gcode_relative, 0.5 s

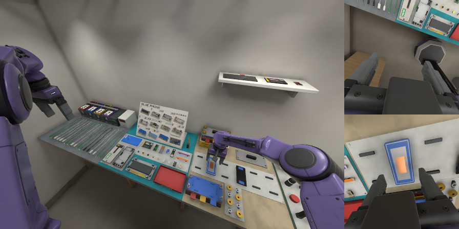R 598 -159 81, 0 0 -100, -15 -99 0, 70. L 416 569 468, 0 0 -100, 0 -100 0, 94. Base. Camera 135 18 765, 78 17 -60, 21 -98 0

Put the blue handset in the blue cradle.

T1 G91 G1 X0.4 Y0.0 Z-18.7
